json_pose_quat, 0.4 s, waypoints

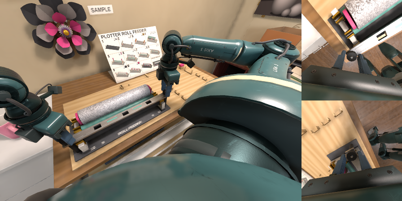R 311 -379 969, 0 0 -100, -88 47 0, 37. L 389 26 966, 0 0 -100, -86 -52 0, 37. Base. Head -45 45. Camera 87 -57 1295, 50 -50 -71, -71 -71 0
{"right": {"position": [0.311, -0.379, 0.969], "rotation": [0.003, -0.516, 0.856, 0.001], "gripper": 0.037}, "left": {"position": [0.389, 0.026, 0.966], "rotation": [0.002, -0.871, 0.491, 0.000], "gripper": 0.037}, "base": [0.000, 0.000, 0.000], "head": [-0.785, 0.787]}

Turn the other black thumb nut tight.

{"right": {"rotation": [0.002, -0.844, 0.536, 0.002]}, "left": {"position": [0.391, 0.026, 0.966], "rotation": [0.004, -0.999, 0.051, -0.001]}, "head": [-0.783, 0.787]}
